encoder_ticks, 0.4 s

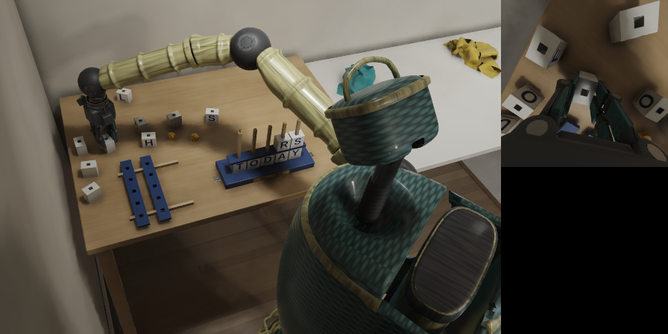R joints 109 10 51 63 -55 -69 50, 937 -16 54, 0 0 -100, -17 -99 0, 31. Torso joints 589. Base. Camera -58 623 1178, 36 -56 -75, -80 -60 6
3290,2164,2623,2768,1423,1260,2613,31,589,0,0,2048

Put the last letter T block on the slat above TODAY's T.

3345,2211,2638,2859,1409,1249,2588,21,588,0,0,2048
